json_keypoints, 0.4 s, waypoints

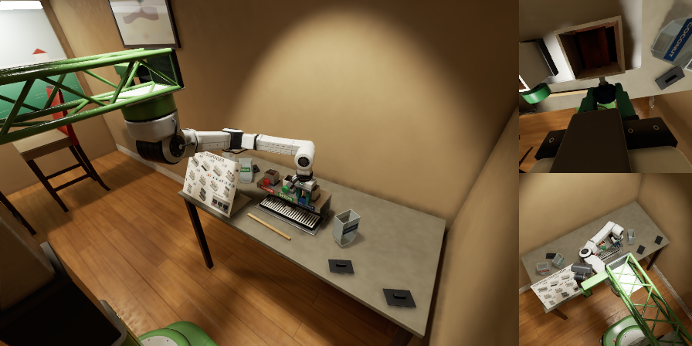R 754 -256 190, 0 0 -100, 0 -100 0, 36. Base. Camera 33 -642 890, 62 55 -55, 62 -78 -8
{"arm": {"points": [754.0, -255.5, 310.0, 754.1, -227.9, 190.0, 754.1, -283.5, 190.1]}, "base": [0.0, 0.0, 0.000]}

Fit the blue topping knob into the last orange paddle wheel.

{"arm": {"points": [764.3, -255.9, 310.0, 764.5, -232.7, 190.0, 764.5, -279.3, 190.0]}}
